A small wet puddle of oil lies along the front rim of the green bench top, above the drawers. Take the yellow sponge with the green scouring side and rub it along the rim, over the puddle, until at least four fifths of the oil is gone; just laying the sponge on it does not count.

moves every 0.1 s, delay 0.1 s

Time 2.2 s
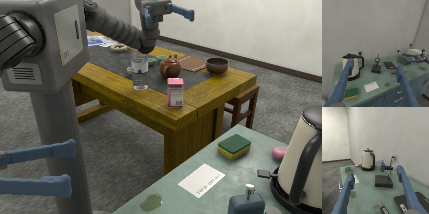C529 R463580346598507520521478405124e338599385 L509549476530507405405507470124e483602597

hold
Re505508502
Re512520504
Re520531506
Re525535507
Re529535507
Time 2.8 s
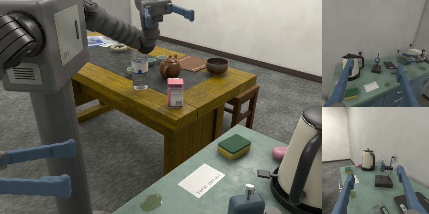C529 R463580346598507520521477405124e341604386 L509549476530507405405507470124e483602597

Re531534507
Re533533506
R502501502500500501474e532529505
R508504508499499503500e523518502
R516508517498498505500
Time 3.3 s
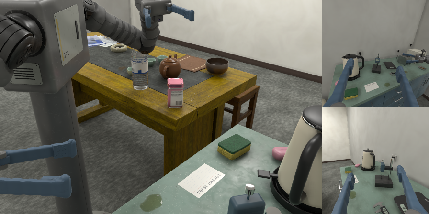C529 R463580346598507520521478405124e354619389 L509549476530507405405507470124e483602597

R527515528498497509500
R536519537497497512500
R543523544496496514500
R545524547496496515500
R545525548496496515500
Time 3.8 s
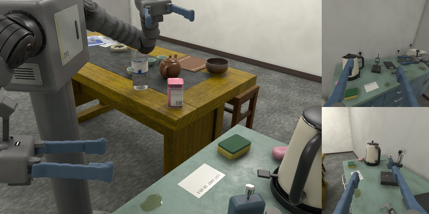C529 R477587360595522523528477407098e358619386 L509549476530507405405507470124e483602597

R545525548496496515500
R546525548496496515500e528481461
R546524548496496515500
R546524548496496515500
R546524548496496515500
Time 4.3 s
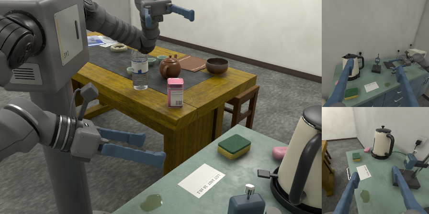C529 R497597380586544527539480410098e367611371 L509549476530507405405507470124e483602597

R545525548496496515500e563468457
R544524546496496515500e571468463
R540522542496496514500e571471472
R537520537496496513500e568472479
R535520535497497512500
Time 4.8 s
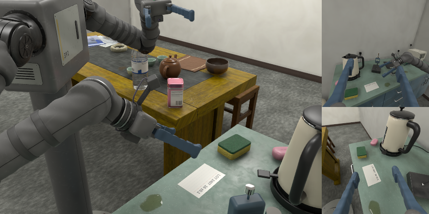C529 R515607400573562529548484414098e393598354 L509549476530507405405507470124e483602597

R536520536497497512500
R539521539497497513500
R542521543496496514500
R544522546496496514500
R544522548496495515500
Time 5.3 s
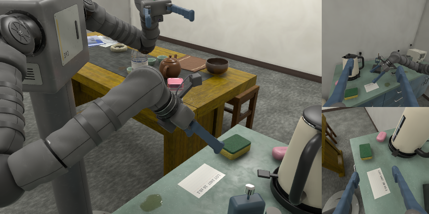C529 R532616416558576529554490417098e424597355 L509549476530507405405507470124e483602597

R544523547496495515500
R543522546496496514500
R540521543496497513500e563485541
R533517536497497510500
R524512525497498508500
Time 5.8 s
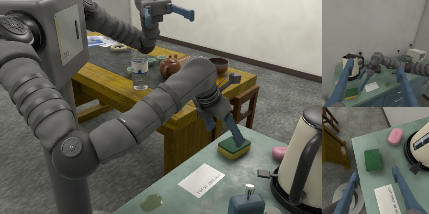C529 R550626435538588527561498421098e456595372 L509549476530507405405507470124e483602597

R514507514
R506503506
hold
hold
hold
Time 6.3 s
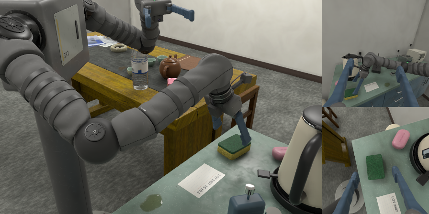C529 R555628440533591526562500422098e466592380 L509549476530507405405507470124e483602597

R502507502e500500500
R504515504500501500500e501500501
R507523506500502500500e501504504
R508527507
R509527508501502500500
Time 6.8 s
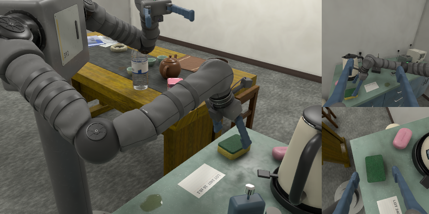C529 R557635442534591525561500421098e466593381 L509549476530507405405507470124e483602597

R509526507
R508523506
R507519505500501500460
R505513504499500499460
R502507502499500500460
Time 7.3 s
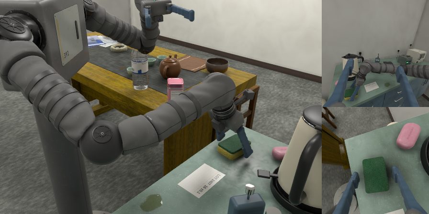C529 R560644444534591526560501420098e467596385 L509549476530507405405507470124e483602597

hold
R500501500500500500500
R500500500500500500461
hold
hold
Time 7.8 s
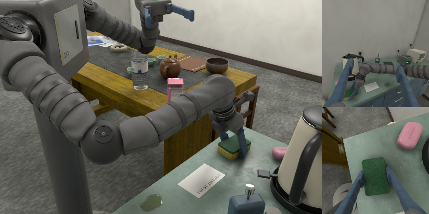C529 R560645445534591525560500420059e467597386 L509549476530507405405507470124e483602597

hold
hold
hold
R498491498500502500500e500493494
R494482495500504500500e499486486
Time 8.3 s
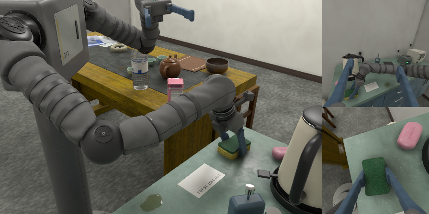C529 R560645445534591525560500420051e467597386 L509549476530507405405507470124e483602597

R485470488501509500500e493482477
R477467480501513500500
R468473473500518500500
R464482469500521500500e474486465
R462492468500522501500e471488466
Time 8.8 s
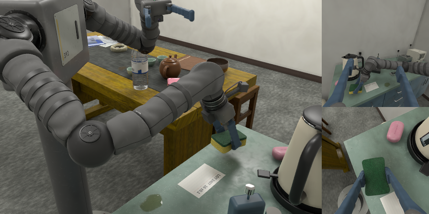C529 R552633438538590519545500411051e463591377 L509549476530507405405507470124e483602597

R461497467500522501500
R461500467500522501500
R461501467500522501500e470488472
R461501467500522500500e470486474
R461500467500522501500
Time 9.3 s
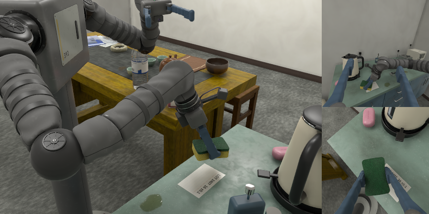C529 R535632424542590506514500401051e450588363 L509549476530507405405507470124e483602597

R460500467500522501500
R460502467500523501500
R459504467500523501500
R459507466500522500500
R459511466500521500500e467482481
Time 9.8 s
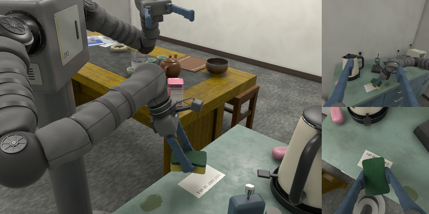C529 R518633410542590492481500402051e437583354 L509549476530507405405507470124e483602597

R460515466500520501500e469475482
R466516472500516501500e476474485
R475515479500512501500e483480490
R485510489e491488495
hold
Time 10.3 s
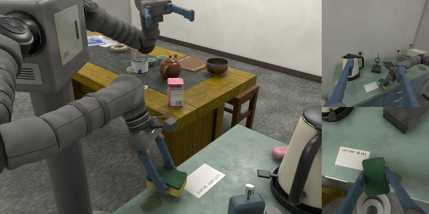C529 R504639398539590482458500409051e424575347 L509549476530507405405507470124e483602597

hold
hold
R500500500
R500501499
R498506497
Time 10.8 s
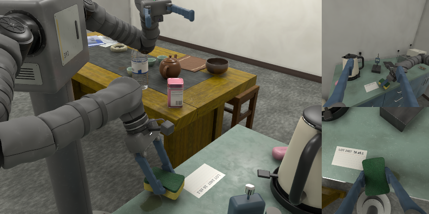C529 R503639397538591482456500410051e423573346 L509549476530507405405507470124e483602597

R496511495e496496498
R494515494e495494498
R493514494e494492497
R490510490e488492496
R485505485
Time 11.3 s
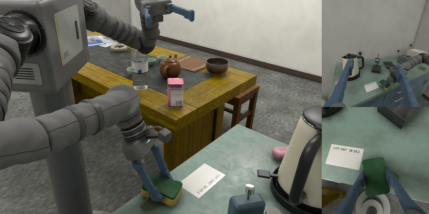C529 R501644395538591482457500410051e421572346 L509549476530507405405507470124e483602597

R477502477
R470501470
R470501470
R477500477
R491500492
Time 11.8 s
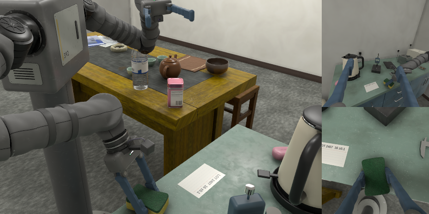C529 R490645384538591482457500410051e405563342 L509549476530507405405507470124e483602597

R506500506
R521501521
R530500529
R530500530
R523500524e536514508
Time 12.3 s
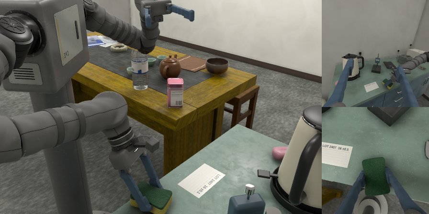C529 R496645390538591482457500410051e411567343 L509549476530507405405507470124e483602597

R509500509
R494500494
R479500478
R470501470
R471500470
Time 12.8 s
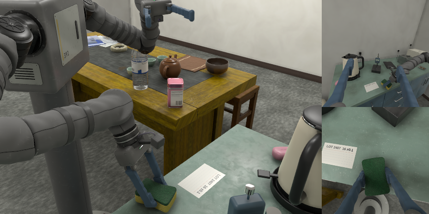C529 R496645390538591482457500410051e416569344 L509549476530507405405507470124e483602597

R477500477
R492500492
R506501506
R521501521
R529500529
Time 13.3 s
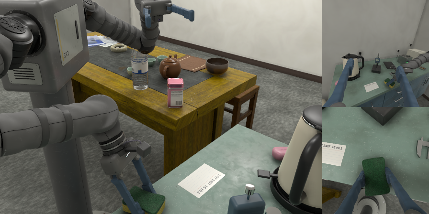C529 R490645385538591482457500410051e405563342 L509549476530507405405507470124e483602597

R530500530
R526497526
R523486521500499500500
R525474522500497500500
R532467526500491500500e534496509
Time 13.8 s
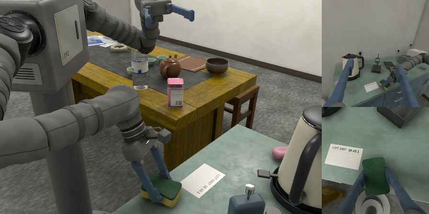C529 R503641397538591482458500409051e423571346 L509549476530507405405507470124e483602597

R538469531500485500500e538495511
R540478533500481500500
R537488531500479499500
R529495525500482499500
R521498518500486499500
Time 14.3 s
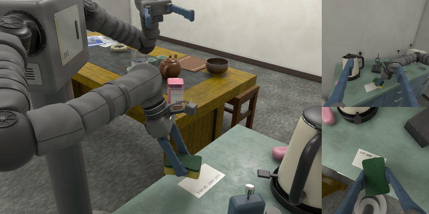C529 R517633409541591491479500402051e436570350 L509549476530507405405507470124e483602597

R512498510
R505499505500496500500
R501500501
R500500500
hold
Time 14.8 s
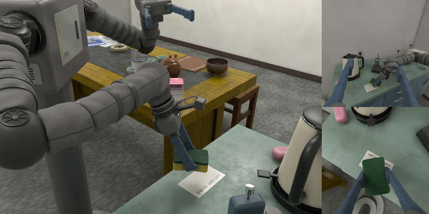C529 R521632412542591495489500401051e440571352 L509549476530507405405507470124e483602597

R501500500
R505500504500497500500
R511500510500493500500
R520500517500488500500
R528500523500484500500
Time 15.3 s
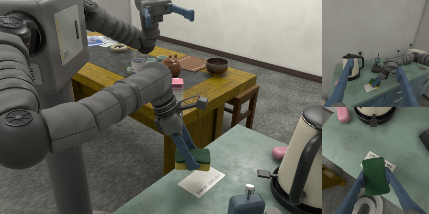C529 R524632414542591497493500400051e441571352 L509549476530507405405507470124e483602597

R533500528500481499500
R536500531501479499500
R536500531501478499500
R537500531500478500500
R536500531500478500500
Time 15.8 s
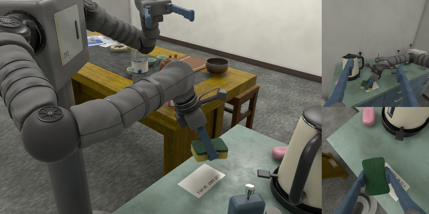C529 R538632426541591509522500402051e451573359 L509549476530507405405507470124e483602597

R537501532500478500500
R537504531501479499500
R536509531500480499500
R532518528500483499500
R528525524500486499500
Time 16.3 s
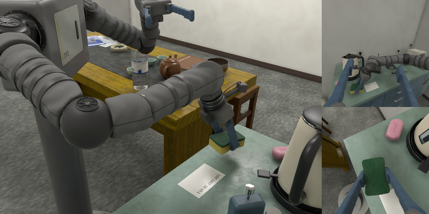C529 R553634439536591521551500414051e465574370 L509549476530507405405507470124e483602597

R519528516
R512525510500496499540
R506517505500498499540
R503509502500499500540
R501504501500500500540
